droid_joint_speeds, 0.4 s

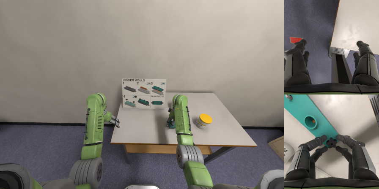R joints 5 6 46 57 125 142 -21, 551 -237 60, 0 0 -100, -78 62 1, 22, tips 18 -19 147, 18 19 147, -18 19 147, -18 -19 147. L joints 8 -23 86 53 111 158 -158, 467 251 138, 0 0 -100, 16 -99 0, 126, tips 18 74 147, 18 -74 147, -18 -74 147, -18 74 147. Torso joints 750. Base. Camera 117 1 753, 74 1 -67, 2 -100 0

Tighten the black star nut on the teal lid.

[0.00, -0.11, 0.31, -0.30, 0.13, -0.19, -1.89, 0.82, 0.000, 0.000, 0.000, 0.000, 0.000, 0.000, 0.000, 0.000, 0.000, 0.000, 0.000, 0.000, 0.00, 0.00, 0.00, 0.00, 0.00, 0.00, 0.00, 0.00, 0.000, 0.000, 0.000, 0.000, 0.000, 0.000, 0.000, 0.000, 0.000, 0.000, 0.000, 0.000, 0.000, 0.000, 0.000, 0.000]
